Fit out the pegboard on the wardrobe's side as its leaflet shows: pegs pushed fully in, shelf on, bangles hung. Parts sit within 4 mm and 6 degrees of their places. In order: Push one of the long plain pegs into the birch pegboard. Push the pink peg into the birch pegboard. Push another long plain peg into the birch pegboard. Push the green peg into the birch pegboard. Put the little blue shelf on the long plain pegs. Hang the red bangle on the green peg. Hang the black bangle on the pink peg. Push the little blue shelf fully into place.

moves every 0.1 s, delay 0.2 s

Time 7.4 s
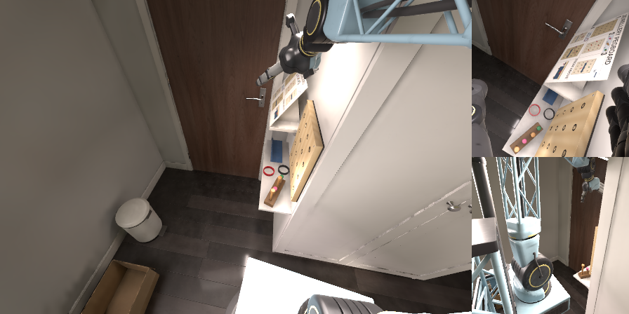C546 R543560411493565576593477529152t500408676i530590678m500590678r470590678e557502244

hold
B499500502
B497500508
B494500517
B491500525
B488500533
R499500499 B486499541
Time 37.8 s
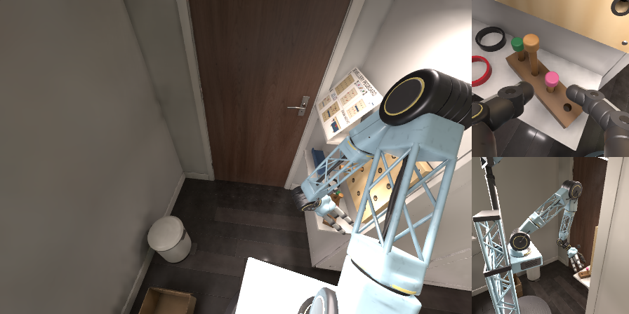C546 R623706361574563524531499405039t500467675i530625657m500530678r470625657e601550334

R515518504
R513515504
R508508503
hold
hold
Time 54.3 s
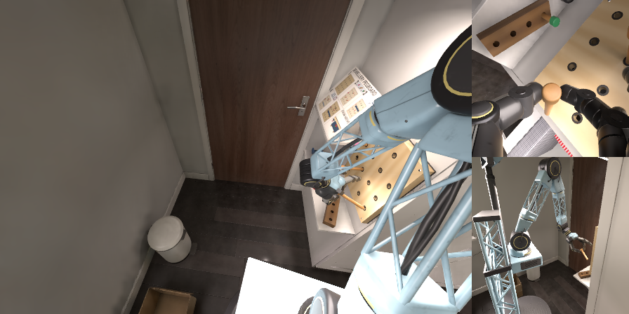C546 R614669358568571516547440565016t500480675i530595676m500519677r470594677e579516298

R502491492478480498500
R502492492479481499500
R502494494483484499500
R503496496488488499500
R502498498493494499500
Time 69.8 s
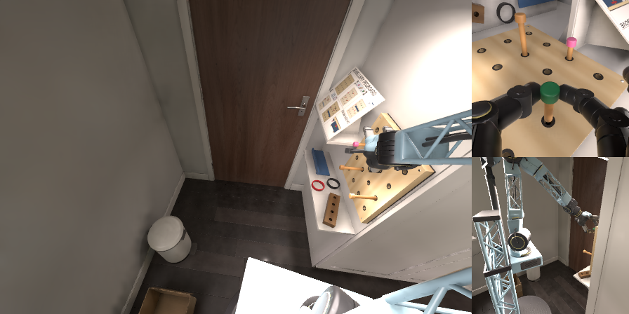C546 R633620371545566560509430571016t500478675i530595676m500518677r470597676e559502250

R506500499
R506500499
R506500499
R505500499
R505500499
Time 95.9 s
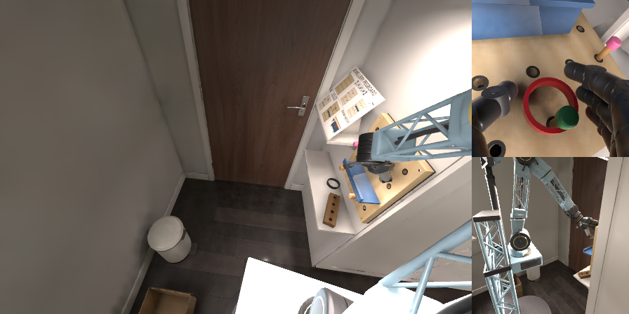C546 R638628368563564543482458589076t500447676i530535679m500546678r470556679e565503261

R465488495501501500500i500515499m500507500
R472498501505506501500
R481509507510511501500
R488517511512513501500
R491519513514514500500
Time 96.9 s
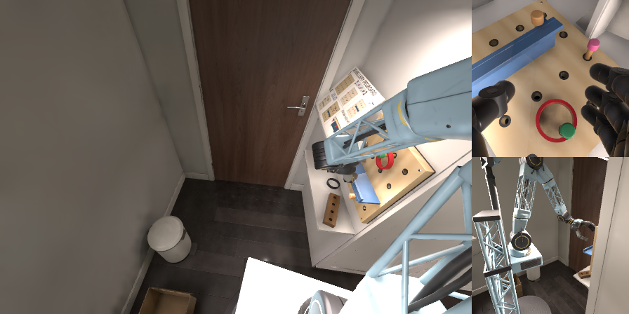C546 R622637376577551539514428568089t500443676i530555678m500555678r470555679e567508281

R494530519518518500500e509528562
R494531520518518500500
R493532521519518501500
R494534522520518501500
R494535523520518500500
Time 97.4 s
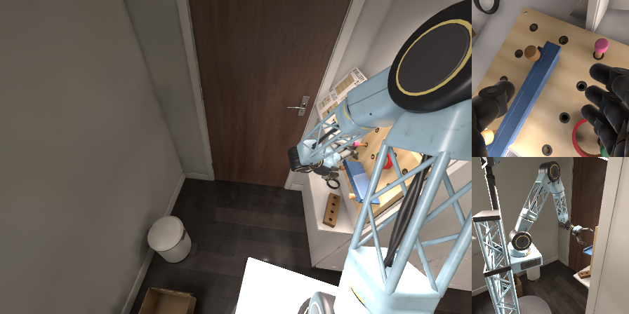C546 R618655387588541525534410528089t500443676i530555678m500555678r470555679e571523313

R493537524520519500500
R493539526521520501500
R495540527522521501500
R498540526522521501500
R501540526522520501500
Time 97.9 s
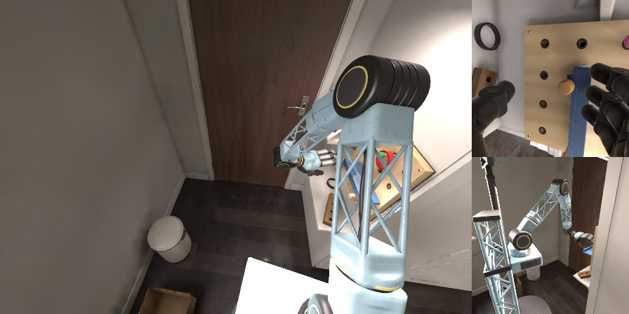C546 R615673398593537508537409483089t500443676i530555678m500555678r470555679e570546340

R505538524522520501500
R510537523522520502500
R515535521522520502500
R519534520522520502500
R523533519523520501500
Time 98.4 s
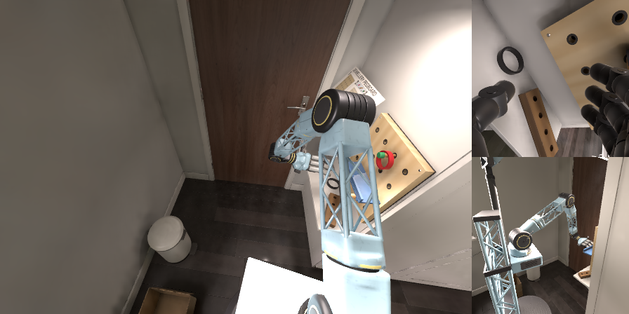C546 R619694410591540487523426436089t500443676i530555678m500555678r470555679e572570356

R527532518523520501500
R532531516522520502500
R536529514522520502500
R540528510520518502500
R540525505516514501500
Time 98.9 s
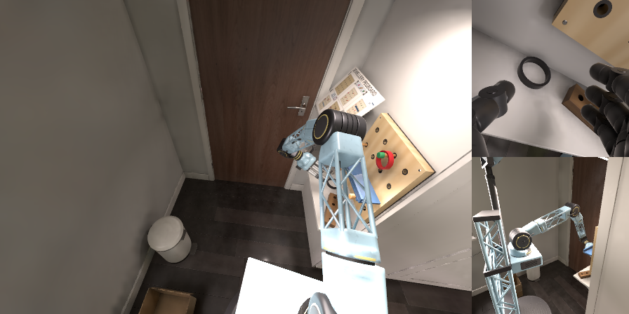C546 R635712420580552471490463408089t500443676i530555678m500555678r470555679e583589362

R534519498509507501500
R524514493
R512506494
hold
hold
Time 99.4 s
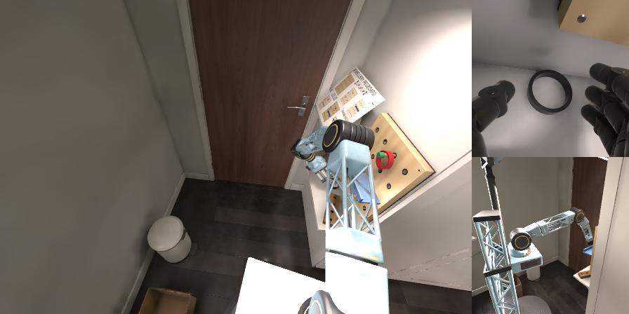C546 R648720419577556469482473406089t500443676i530555678m500555678r470555679e593596361

hold
R507503497
R514507493
R517510492
R513510494
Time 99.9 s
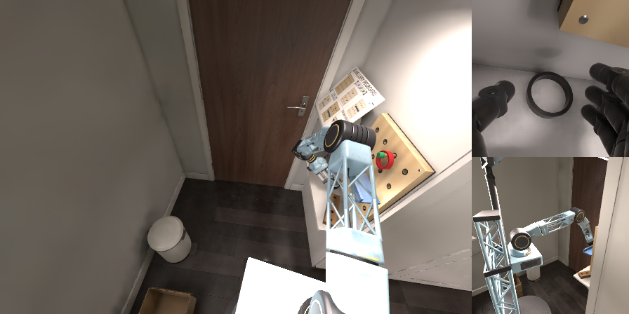C546 R651721417577556469482473406089t500443676i530555678m500555678r470555679e594597361

R507510496
R502509498
R500505500
R500503500500500500500
Rt500498500
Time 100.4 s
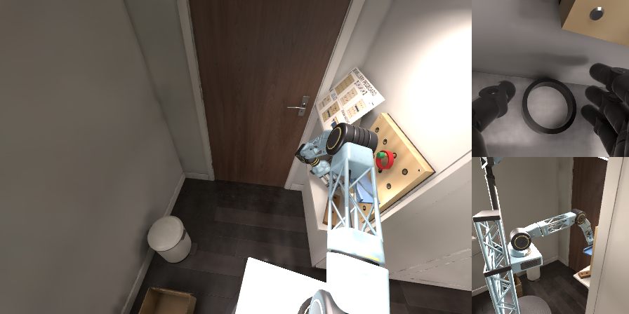C546 R655726416577556470482474405088t500444676i530555678m500555678r470555679e596599361

hold
Rt500501500i500489500m500489500r500490500
Rt500505500i500487501m500487500r500486500
Rt500522500i500487501r500486500
Ri500488501r500487500
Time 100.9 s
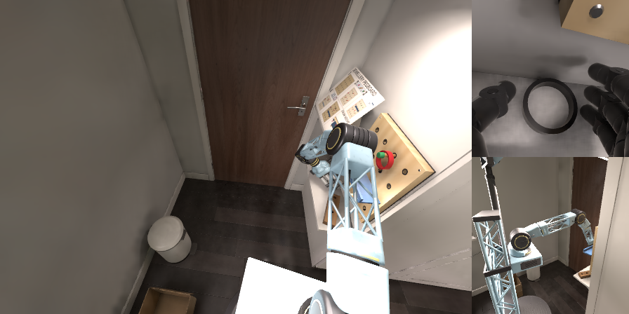C546 R655726416577556470482474405079t500445676i530548678m500547678r470547679e596599361

Ri500488500r500488500
Rt500512499i500488500r500486499
Ri500488499r500484498
Ri500491499
hold
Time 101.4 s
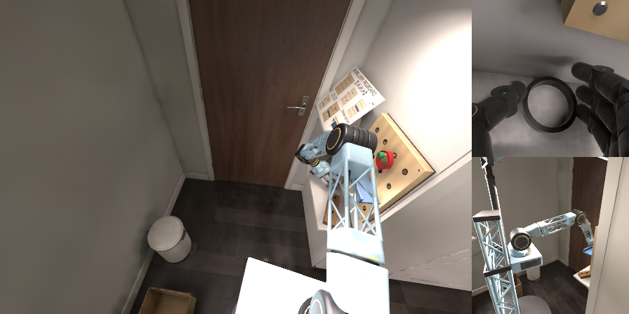C546 R655726416577556469482473405062t500458677i530530679m500543678r470545680e596600361

hold
R490493504
R480485507499499500500
R474478507493493499500
R475476503486486499500
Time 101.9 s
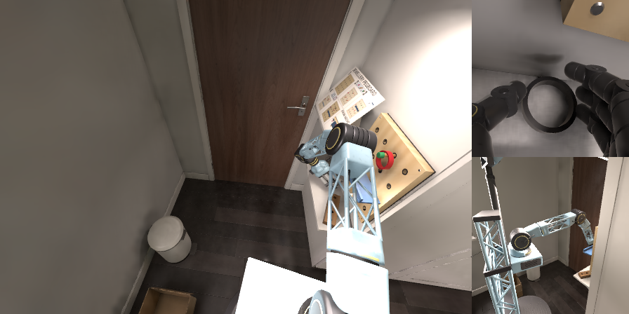C546 R650722418577556470484472406062t500458677i530525678m500542678r470545680e594598361

R476476500480481498500
R477474499478479498500
R477475497478479498500
R478473497478479498500
R478472497478479498500
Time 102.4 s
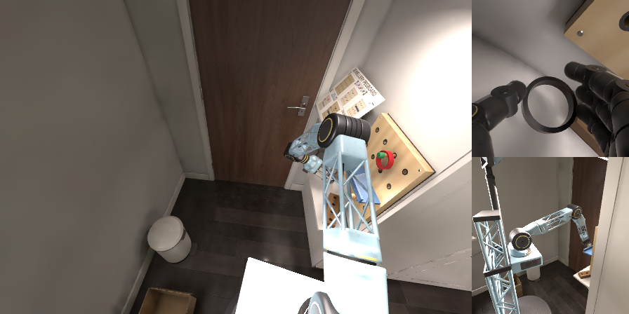C546 R637709417588544482514439422062t500458677i530525678m500542678r470545680e583587361

R478471497478479497500
R478470496478479497500
R478469496478479498500
R478468496478479498500
R479467495478479498500
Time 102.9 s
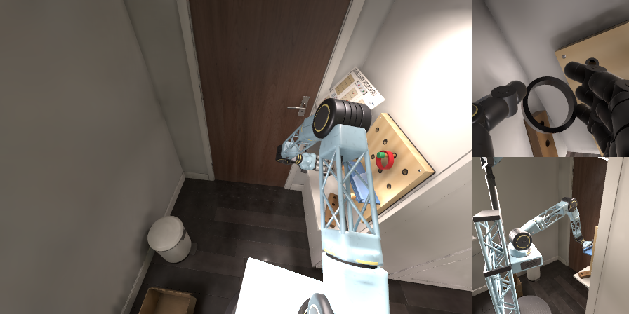C546 R627694416593537500533416458062t500458677i530525678m500542678r470545680e574571355

R479466496478479498500
R480465496478479498500
R482466495478479498500
R485467495478480498500
R488467495478480498500
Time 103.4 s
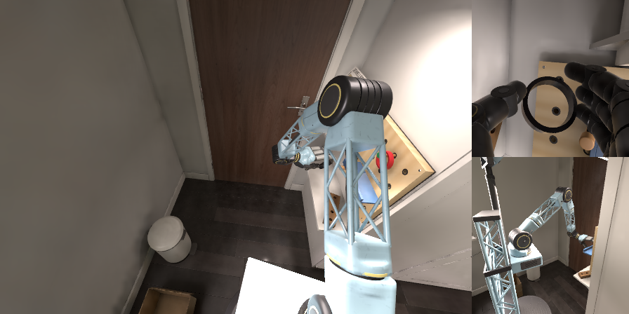C546 R616676415590537523536407509062t500458677i530525678m500542678r470545680e569550343

R491468495478479499500
R494469494478478499500
R496470494478479499500
R499471495478479499500
R503471495478479499500
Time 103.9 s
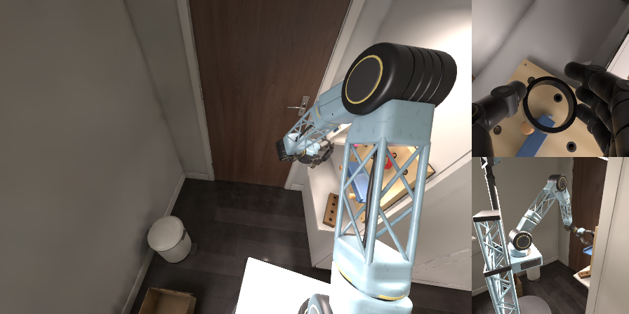C546 R611659412578548540517422561061t500458677i530525678m500542678r470545680e569530324

R507473495479479499500
R509475495480480499500
R520480496483483499500
R534484498486487499500
R539491500491492500500
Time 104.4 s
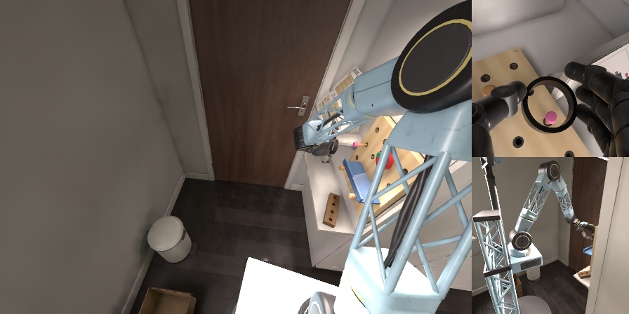C546 R615647410566560546490446584061t500458677i530525678m500542678r470545680e573517303

R534496501
R521499500
hold
hold
hold
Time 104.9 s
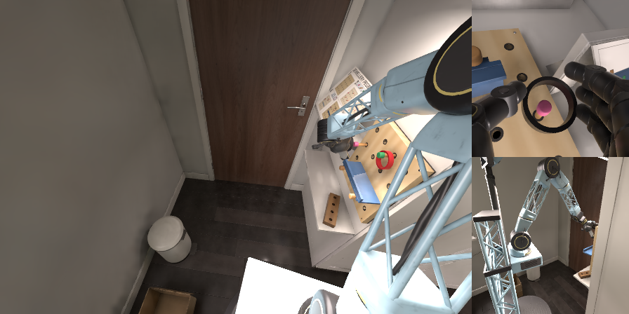C546 R629645410562564545484453587061t500458677i530525678m500542678r470545680e577516300

R509501499500499499500
R520502497499499498500
R527502496
R528501496500499499500
R528502496
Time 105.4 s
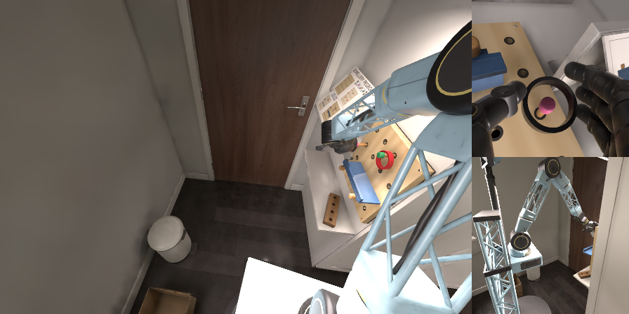C546 R635645409563563545483455587061t500458677i530525678m500542678r470545680e579517300

R525504497
R515508499
R506512501
R501514502
R500512502
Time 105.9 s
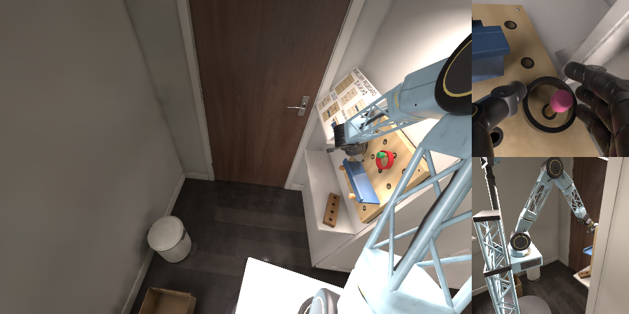C546 R646649409563562546482454587061t500458677i530525678m500542678r470545680e583519302

R500507500
hold
hold
hold
Rt500487500r500517500
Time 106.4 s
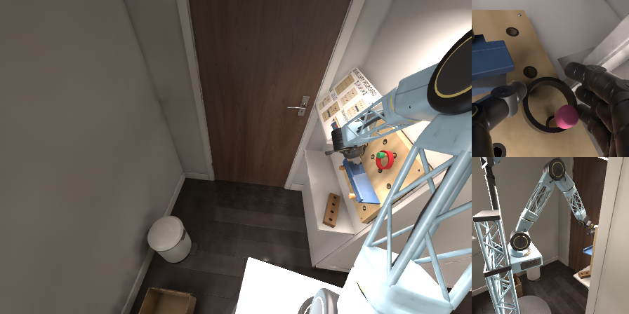C546 R646652409563562546482454587061t500458677i530525678m500542678r470545680e584520305

Rt500480499
Rt500478498r500517500
Rt500491499r500510498
Rt500497499r500502499
Rt500503500r500498500
Rt500507500r500496500
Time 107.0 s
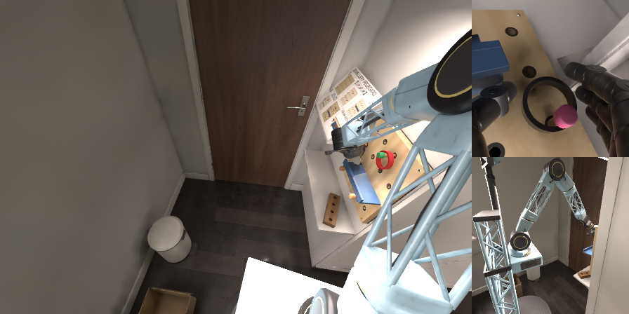C546 R646652409563562546481454587073t500446676i530525678m500542678r470564679e584520305

Rt500510501r500497500
Rt500510501
Rt500502501
Rt500497500r500500499
hold
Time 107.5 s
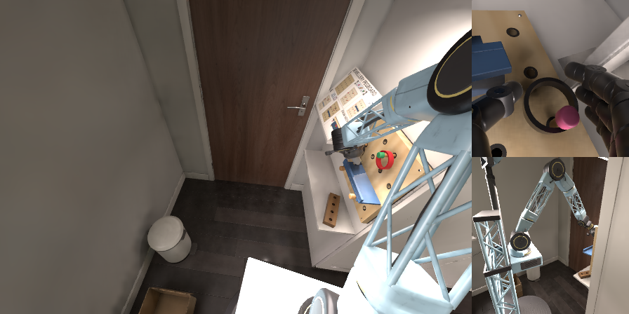C546 R646652409563562546482454587063t500456676i530525678m500542678r470560679e584520305

R499499500
R492495498
R483491495
R473488494
R468487493
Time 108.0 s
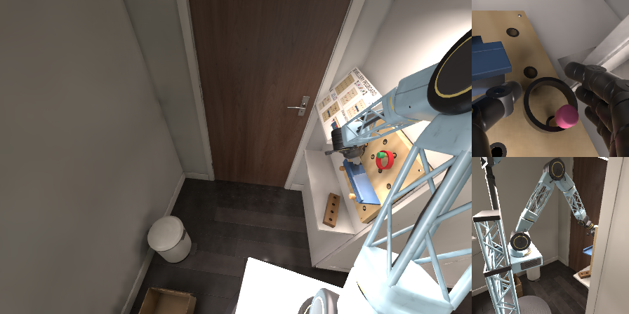C546 R642650408563562546482454587067t500452676i530525678m500542678r470560678e582519303

R461487490
R456485486
R453484480
R454484477
R453484475
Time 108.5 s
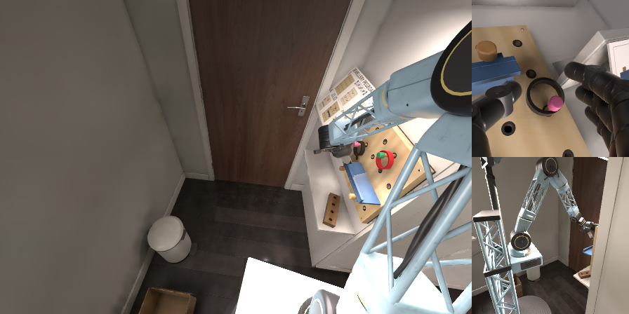C546 R621643401563562546482454587068t500452676i530525678m500542678r470560678e572512293

R453484475
R454484476
R457485477
R465488482
R475491487
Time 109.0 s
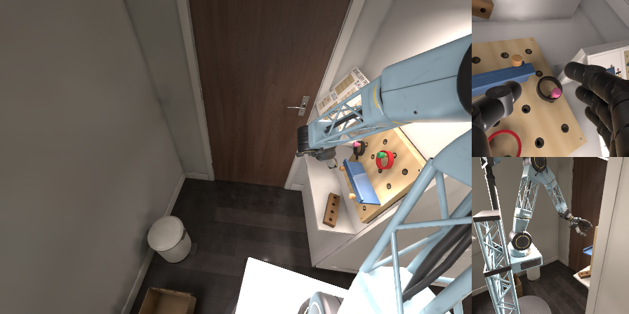C546 R597634388563562547481454587068t500452676i530525678m500542678r470560678e562506278

R487496493
hold
hold
hold
hold
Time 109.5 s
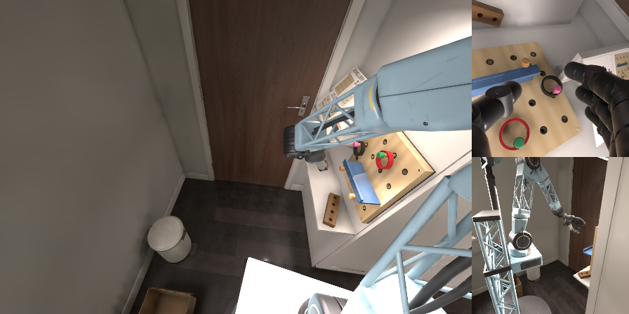C546 R590632384563562546482454587068t500452676i530525678m500542678r470560678e560505273

hold
hold
hold
hold
hold
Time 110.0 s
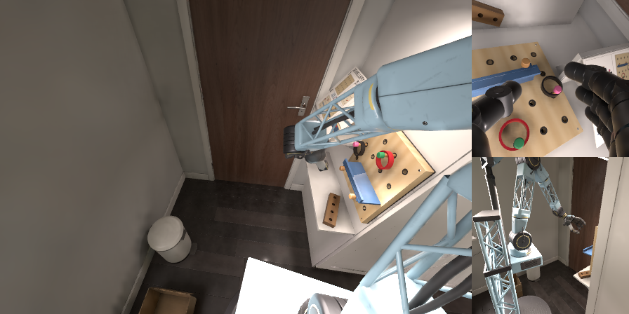C546 R590632385563562546482454587068t500452676i530525678m500542678r470560678e560505273

hold
hold
hold
hold
hold
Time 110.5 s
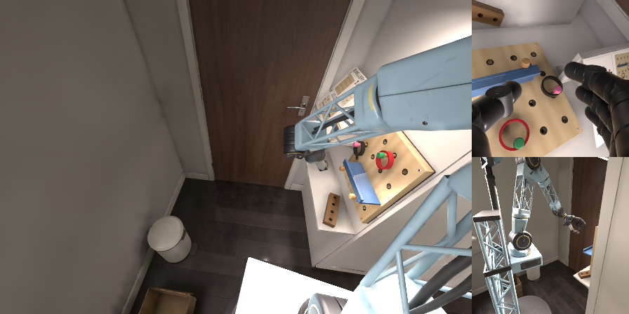C546 R590632385563562546482454587068t500452676i530525678m500542678r470560678e560505273

done
